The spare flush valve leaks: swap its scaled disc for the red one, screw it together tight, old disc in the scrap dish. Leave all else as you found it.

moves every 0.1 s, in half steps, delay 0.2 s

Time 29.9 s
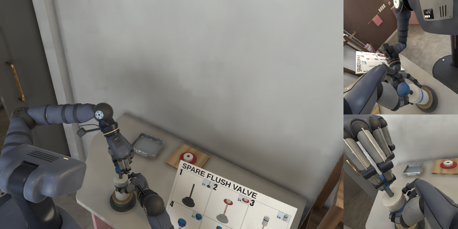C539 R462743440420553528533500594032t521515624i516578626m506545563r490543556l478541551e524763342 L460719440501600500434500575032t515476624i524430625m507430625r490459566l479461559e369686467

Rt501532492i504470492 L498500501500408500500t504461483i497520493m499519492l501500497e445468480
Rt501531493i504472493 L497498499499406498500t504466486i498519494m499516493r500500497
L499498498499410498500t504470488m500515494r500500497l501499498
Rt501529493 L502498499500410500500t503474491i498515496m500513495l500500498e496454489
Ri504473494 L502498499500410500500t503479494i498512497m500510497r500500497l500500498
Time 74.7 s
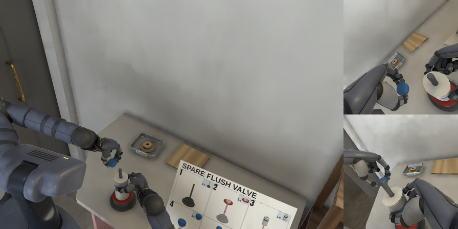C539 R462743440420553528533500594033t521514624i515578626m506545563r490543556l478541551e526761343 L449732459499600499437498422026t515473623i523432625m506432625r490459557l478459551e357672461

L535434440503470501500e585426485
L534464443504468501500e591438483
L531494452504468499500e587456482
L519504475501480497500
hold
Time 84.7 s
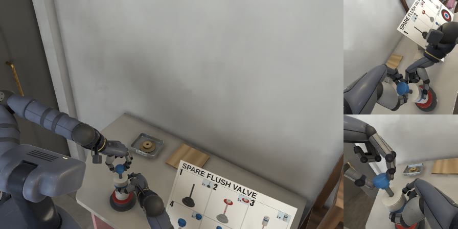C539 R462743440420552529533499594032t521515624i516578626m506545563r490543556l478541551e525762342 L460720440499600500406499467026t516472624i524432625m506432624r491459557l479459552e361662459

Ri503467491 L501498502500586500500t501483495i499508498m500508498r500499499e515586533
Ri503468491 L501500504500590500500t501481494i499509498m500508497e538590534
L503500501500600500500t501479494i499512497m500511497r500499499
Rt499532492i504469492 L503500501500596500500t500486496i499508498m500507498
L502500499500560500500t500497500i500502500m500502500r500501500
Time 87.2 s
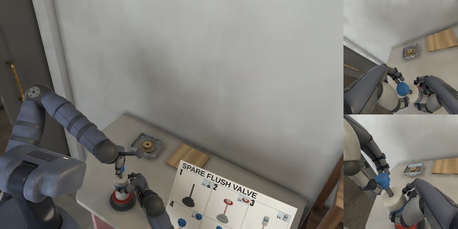C539 R462743440420552529533500594032t521515624i515578625m506545563r490543556l478541551e525762342 L460720440500600500512500401040t515480624i524425625m506425625r490460566l479461559e398650455

Rt499533491i503468491 L501500502500434500500t500496500m500504500
hold
Lt500497500i500504500m500504500
Rt499532492i505469492 Lt500500501i500501500m500501500
Rt499531493i505470493 Lt500492498i499504499m500504499r500500499
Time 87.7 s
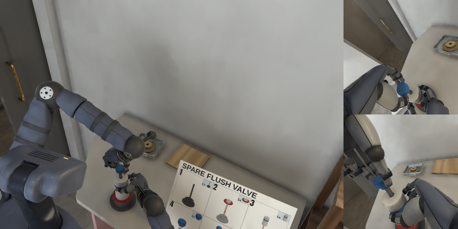C539 R462743440420552529533499594032t521515624i513578625m506545563r490543556l478541551e525762342 L461720440500600500575500434033t515477624i524429625m506429625r490460566l479461559e410642445

Lt502475492i499512497m499511496r500500497l500499498
Rt499529493i504472493 L500500500498506501500t504462484i498519494m499518493l501500497
L500500500500540500500t504463484i498520494r500500497
Ri503471493 L498500501500580500500t504465485m500517493r500500497l501499497e458492507
Rt499532492i504468491 L497498499500602500500t503469488i497518495m500515495r500500497l501500497
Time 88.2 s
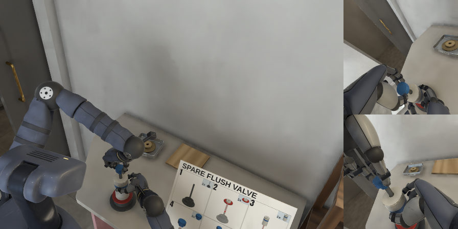C539 R462743440420552529533499594032t521515624i515578625m506545563r490543556l478541551e525762342 L461720440500600500573500432026t515472623i524431625m506432624r490460564l479461558e410642446

Rt499533492i504467491 L497498499500610500500t503473490i498515496m500513496r500500497
L498500501497610499500t501479493i498512497m500510497r500500497l500500498e404522534
L498500501497610499500t500486496i498508498m500507498l500500498
L499500498499610498500t500491498i498506499m500504499r500499497
L500500500500610500500t500494499i499505499m500503499l500499499e385562527
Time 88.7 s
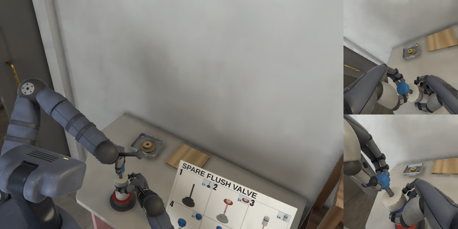C539 R462743440420552529533499594032t521515624i515578625m506545563r490543556l478541551e525762342 L460720440499600500491500400025t516472624i524432625m506432625r491460560l480461554e392643451

L500500500500602500500t500496499i500504499m501502499
Rt499532492i504469491 L500500500499592498500t500493499i500505499m501503499r499499499
L498500501497588499500t500490497i499507498m500505498l500499499
L498500501498584501500t501485496i499509498m500507498r499499499e456546506
Rt499536490i503465490 L501500502500582500500r500498499l500499499
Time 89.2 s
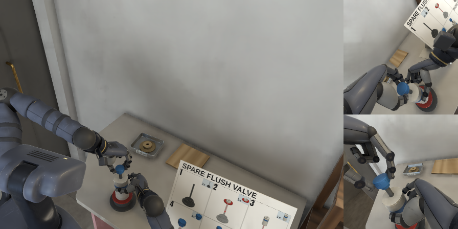C539 R462743440420552529533500594032t521515624i515578625m506545563r490543556l478541551e525762342 L460720440499600501412500452028t515474624i524431625m506432625r490459557l479460552e364659458

Rt499537489i503465489 L503500501499584498500t501483495i498510497m500508497e497568522
L500500500499588498500e514588531
Rt499536490i504466490 L499500503500592500500t501484496i498509498e540592533
Rt499535491 L501500502500600500500t501483495
Rt499533491i504468491 L503500501498594501500t500489498i499506499m500505499
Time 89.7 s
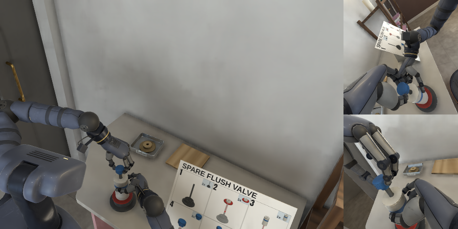C539 R462743440420552529533500594032t521515624i515578625m506545563r490543556l478541551e525762342 L460720440500600500404500529026t515473624i523432625m506432625r490457556l478458551e360676463

Rt498532492i503470492 L502500499500558500500t500497500i500502500m500501500
Rt498530493i503471493 L500500500500522500500t500501500i500499500m500499500
Rt498529493i503472493 L498500501500502500500t500502500i500497500m500497500
Rt498528494i503473494 L500500500500482500500t500503500i500496500m500496500
L500500500503442501500t500506500i500495500m500494500r500501501l500500501
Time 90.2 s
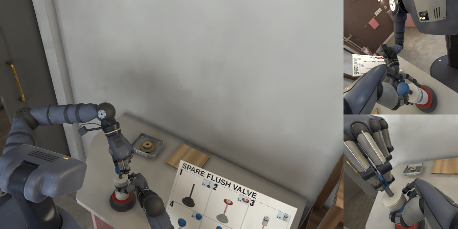C539 R462743440420552529533499594032t521514624i515578625m506545563r490543556l478541551e525762342 L460720440500600500440500580028t516475625i523431625m506432625r490457556l478458551e371687468

Rt498530493i503471493 L498500501503410501500t500508500i500495500m500493500r500502503l500501504e439474482
L497500499500402500500t499506500r500501503l500501503e440456477
Rt499532492i504470492 L499500498499408498500i500498500r500502506l501502505
Rt499533491i504468491 L502500499499412498500r500500504l500500503
Rt499534491i504467491 L502500499500412500500r500501503l500500503
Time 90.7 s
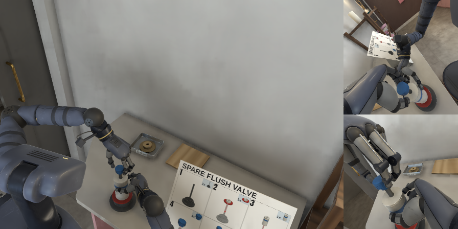C539 R462743440420552529533499594032t521515624i515578625m506545563r490543556l478541551e525762342 L460720440499600500406499535044t515483624i523424625m506424625r490458558l478459554e361681465

Rt499535490i504466490 L502500499500410500500i500499500r500500502l500500502
L502500499500408500500r500500502e549438495
Ri503466490 L502500499500404500500r500500502
Rt499536490i502464489 L502498499501398502500r500500502l501500501
L502500499501392502500t500498500i500502500m500502500l501501502e616434487
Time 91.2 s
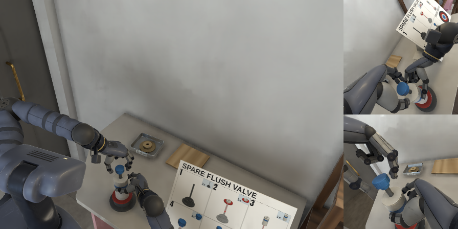C539 R462744440420552529533500594032t521515624i517578626m506545563r490543556l478541551e525762342 L460720440500600499411499454046t515484624i523423625m506423625r490459564l478460558e364669463

Rt499535490i504465489 L503500501501388502500t501493499i500503500l501501501
Rt499532492i505469492 L502500499501388502500t500498500i500502500e620450469
Rt499529493i505472493 L502502499501390504500e607430446
Rt498527494i504474494 L502502499501390504500e594418427
Rt498525495i503475495 L502498499501388502500e579438432
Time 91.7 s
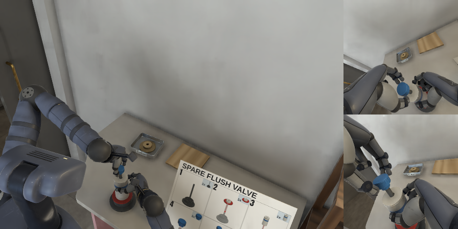C539 R462743440420552529533499594032t521515624i513578625m506545563r490543556l478541551e525762342 L460720440501600499492499400040t515479624i523425625m506425625r490459566l479461559e392654458

Rt498526494i503474494 L502498499501394502500t500497500i500503500m500503500
Rt498527494i503473494 L501500502499430503500t500496500i500505500m500504500
Rt499530493i504470492 L499502503498472501500t500495500i500505500m500504500
Rt499534491i504466490 Lt500496500i500505500m500504500
Rt499535491 L500500500500508500500t500496500m500504500
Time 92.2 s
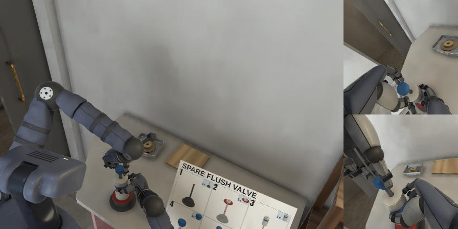C539 R462743440420552529533499594032t521515624i515578625m506545563r490543556l478541551e525762342 L461720440500600500574501433037t515479624i523427625m506427625r490459566l479461559e411642446

Rt499536490i504465489 L500500500500546500500t501490498i500505499m500504499
Rt499535490i505466490 L500500500500586500500t502475492i499513496m500510496r500500497l500499498e455492510
Rt499534491i505467491 L498500501500606500500t503469489i498516495m500513495l500500497
Rt499533492i505469492 L498500501500610500500t502471489i498516495l501500497
L500500500497610499500t502472490i498517495m500513496r500500497l501500498e403520532
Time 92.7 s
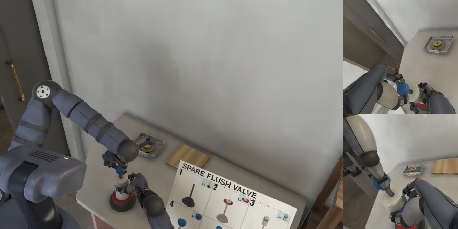C539 R462743440420552529533499594032t521515624i513578625m506545563r490543556l478541551e525762342 L460720440500600500551500414027t516474624i524431625m506432624r490459565l479461559e406642447

Rt499531492i505470492 L501500502497610499500t501476492i498515496m500511497l501499498
Rt498530493i504471493 L498500501500610500500t501480494i498512497m500509497r500500497l500500498
L498500501500608500500t501484496i499509498m500506498r500500497l500500498e385562527
Rt499532492i503469491 L500500500500602500500t501489497i499507498m500504498l500500498
L500500500499594498500t500492498i499505499m500503499r500499497l500499498
